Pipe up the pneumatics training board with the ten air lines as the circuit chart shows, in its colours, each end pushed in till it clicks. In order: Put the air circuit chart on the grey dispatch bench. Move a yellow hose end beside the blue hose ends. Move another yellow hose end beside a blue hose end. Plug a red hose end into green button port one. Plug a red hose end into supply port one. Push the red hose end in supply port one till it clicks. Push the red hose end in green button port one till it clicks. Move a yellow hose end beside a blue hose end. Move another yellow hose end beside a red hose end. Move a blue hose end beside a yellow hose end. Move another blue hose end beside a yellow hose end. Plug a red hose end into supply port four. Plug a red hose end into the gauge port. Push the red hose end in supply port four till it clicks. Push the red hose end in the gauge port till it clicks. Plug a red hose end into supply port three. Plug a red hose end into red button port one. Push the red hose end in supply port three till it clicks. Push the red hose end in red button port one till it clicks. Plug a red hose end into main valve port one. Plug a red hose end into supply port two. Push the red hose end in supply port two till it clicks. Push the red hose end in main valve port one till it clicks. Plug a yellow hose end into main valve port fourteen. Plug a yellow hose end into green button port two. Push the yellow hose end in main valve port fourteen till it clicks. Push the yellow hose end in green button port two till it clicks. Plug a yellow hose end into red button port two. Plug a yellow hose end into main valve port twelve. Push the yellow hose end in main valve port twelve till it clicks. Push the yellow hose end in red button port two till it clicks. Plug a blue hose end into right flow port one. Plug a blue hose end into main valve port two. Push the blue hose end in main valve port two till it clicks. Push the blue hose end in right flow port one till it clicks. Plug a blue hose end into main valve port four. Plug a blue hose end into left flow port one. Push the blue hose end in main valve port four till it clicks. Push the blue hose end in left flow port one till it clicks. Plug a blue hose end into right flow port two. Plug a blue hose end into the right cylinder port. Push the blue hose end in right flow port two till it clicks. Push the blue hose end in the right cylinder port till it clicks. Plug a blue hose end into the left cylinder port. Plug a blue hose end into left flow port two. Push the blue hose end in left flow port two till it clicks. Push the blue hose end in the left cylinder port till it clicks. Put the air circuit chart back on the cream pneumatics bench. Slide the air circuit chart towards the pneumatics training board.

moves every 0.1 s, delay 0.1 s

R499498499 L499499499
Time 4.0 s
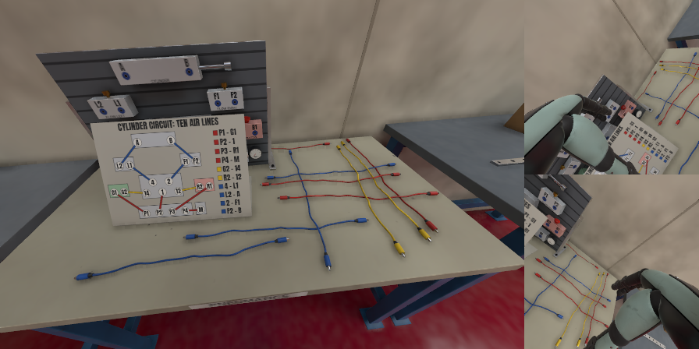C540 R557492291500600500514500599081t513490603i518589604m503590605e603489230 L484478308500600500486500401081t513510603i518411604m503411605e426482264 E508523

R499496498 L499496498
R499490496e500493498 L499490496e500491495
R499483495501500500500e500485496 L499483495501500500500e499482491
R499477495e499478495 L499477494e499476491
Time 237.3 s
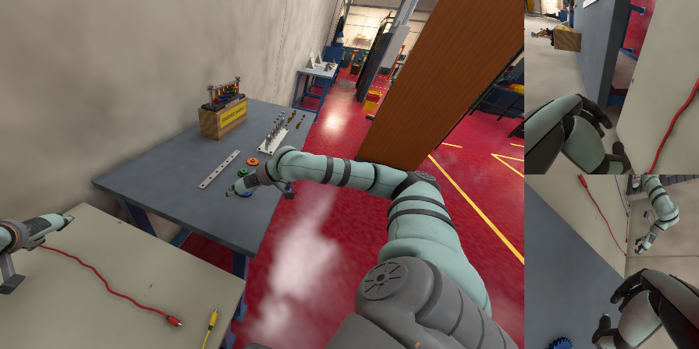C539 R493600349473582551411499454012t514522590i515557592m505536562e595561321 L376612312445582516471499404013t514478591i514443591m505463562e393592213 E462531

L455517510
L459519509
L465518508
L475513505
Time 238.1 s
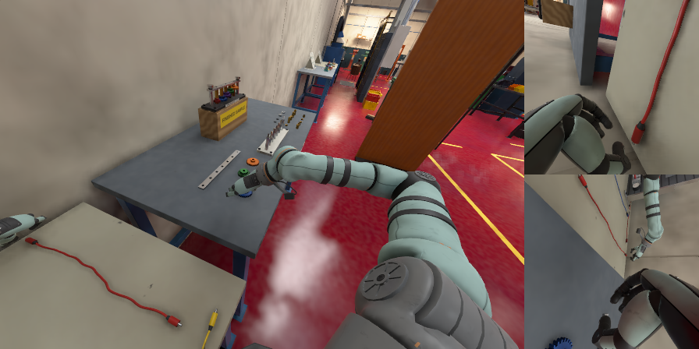C539 R493600348473582551411499454012t514522590i515557592m505536562e596561321 L350624318445582516471500404013t514478591i514443591m505463562e394588221 E462531

L501499499
hold
L500501499
L500504498
L501509497
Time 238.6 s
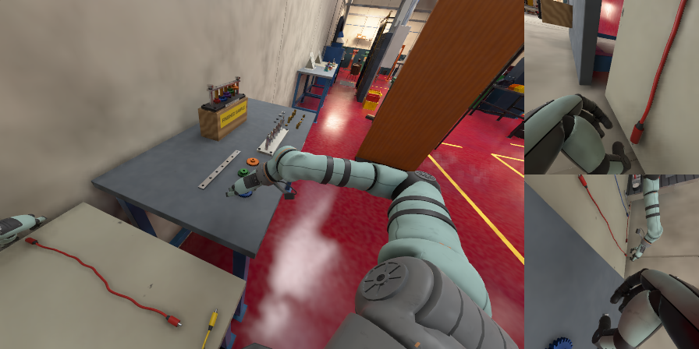C539 R493600348473582551411499454012t514522590i515557592m505536562e596561321 L350625318445582517471500404013t514478591i514443591m505463562e394588221 E462531

L501513497
L500514498
L500512499500501500500
L500508499
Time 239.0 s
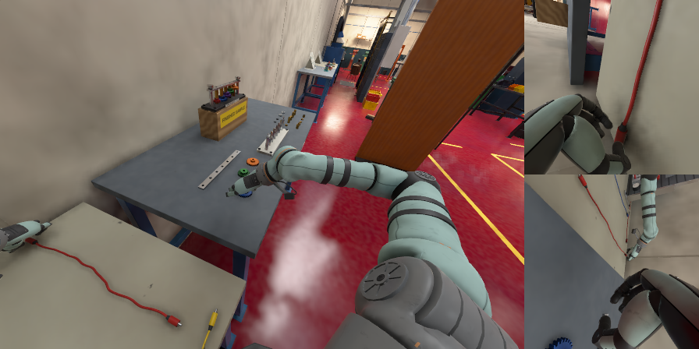C539 R493600348473582551411499454012t514522590i515557592m505536562e596561321 L350632317445582517470500404013t514478591i514443591m505463562e395590222 E462531

L501505498
L501502498
L501501499
hold
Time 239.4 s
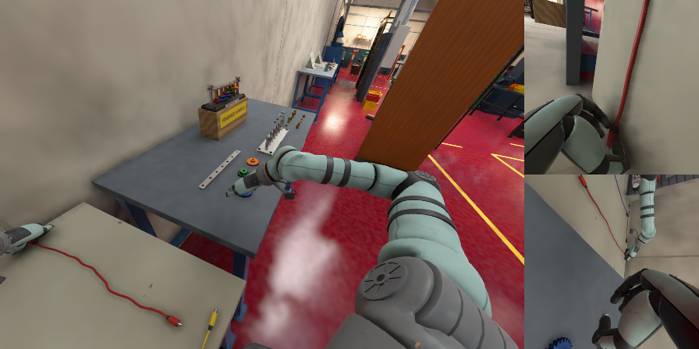C539 R493600349473582551411499454012t514522590i515557592m505536562e595561322 L350633318445582517470500405012t514478590i514443591m505463562e396591222 E462531

Lt501501500
hold
Lt501495500i500504501
L501499498t501495500
hold
L500499498i501505500
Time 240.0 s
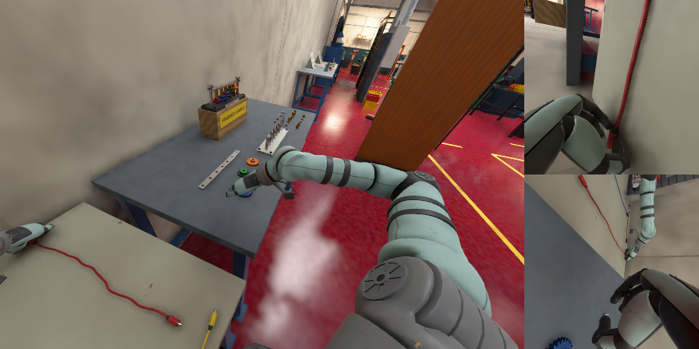C539 R493600349473582551411499454012t514522590i515557592m505536562e595561321 L350633318445582517470500405008t514475590i514445592m505463562e395591222 E462531

Lt500499500i501505500
Lt500499500i501505500
Lt500498500i500505500
Lt500501500i500501500
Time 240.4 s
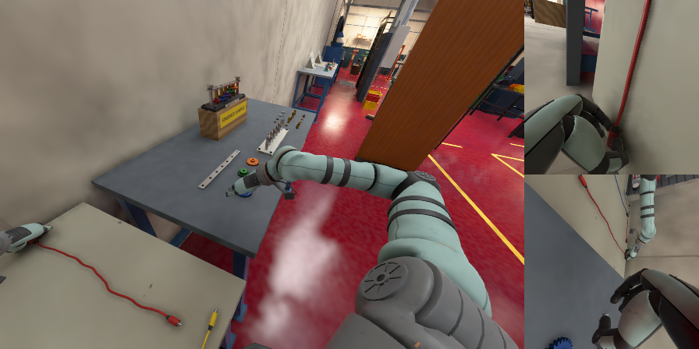C539 R493600349473582551411499454012t514522590i515557592m505536562e595561321 L350633318445582517470500405004t514473590i515450592m505463562e396591222 E462531

Lt500499499i500502499
Lt501496497i501505497m500500497
L500497498t501493496i501507496
L500493498t501494497i501506497
